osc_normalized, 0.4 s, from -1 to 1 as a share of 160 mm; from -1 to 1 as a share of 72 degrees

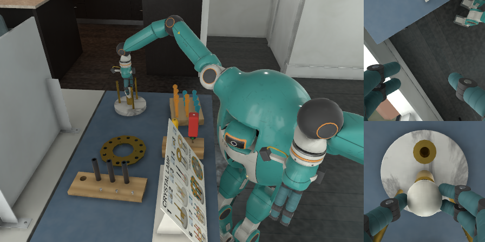R 204 -733 118, -1 1 -100, -63 -78 0, 37, tips 0 -28 145, 12 25 146, -12 26 146. L 399 356 413, 1 0 -100, -96 -28 -1, 60, tips 0 39 145, 12 -38 146, -12 -38 146. Base. Camera 829 515 933, -50 -62 -60, -79 62 2

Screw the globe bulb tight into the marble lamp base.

[-0.005, -0.002, 0.000, -0.005, -0.001, -0.064, 0.66, 0.000, 0.036, -0.012, 0.000, -0.030, -0.011, 0.000, -0.030, -0.011, 0.000, 0.000, 0.000, 0.000, 0.000, 0.000, 0.04, 0.000, 0.000, 0.000, 0.000, 0.000, 0.000, 0.000, 0.000, 0.000, 0.000, 0.000, 0.000]
